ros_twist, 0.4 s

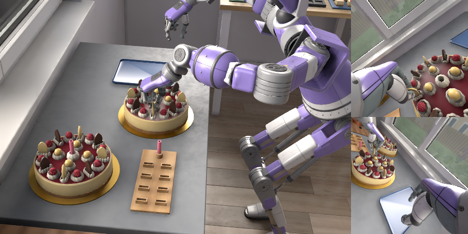R 477 -173 972, 0 0 -100, 94 34 0, 25, tips 15 19 125, 15 75 126, 6 43 74, -10 40 66. L 591 194 906, -1 0 -100, -99 14 1, 0, tips 15 -37 124, 17 -53 126, 7 -44 67, -10 -42 60. Base. Camera 678 1414 1756, -11 -80 -59, -99 10 4

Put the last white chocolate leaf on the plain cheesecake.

right_twist: {linear: {x: 0.000, y: 0.000, z: 0.000}, angular: {x: 0.00, y: 0.00, z: 0.00}}
right_gripper: {position: 0.025}
right_thumb: {thumb_x: 0.000, thumb_y: 0.000, thumb_z: 0.000}
right_index: {index_x: 0.000, index_y: 0.000, index_z: 0.000}
right_middle: {middle_x: 0.000, middle_y: 0.000, middle_z: 0.000}
right_ring: {ring_x: 0.000, ring_y: 0.000, ring_z: 0.000}
left_twist: {linear: {x: -0.002, y: -0.001, z: -0.014}, angular: {x: 0.00, y: 0.00, z: 0.00}}
left_gripper: {position: 0.000}
left_thumb: {thumb_x: 0.000, thumb_y: 0.000, thumb_z: 0.000}
left_index: {index_x: 0.000, index_y: 0.000, index_z: 0.000}
left_middle: {middle_x: 0.000, middle_y: 0.000, middle_z: 0.000}
left_ring: {ring_x: 0.000, ring_y: 0.000, ring_z: 0.000}
cmd_vel: {linear: {x: 0.000, y: 0.000}, angular: {z: 0.000}}
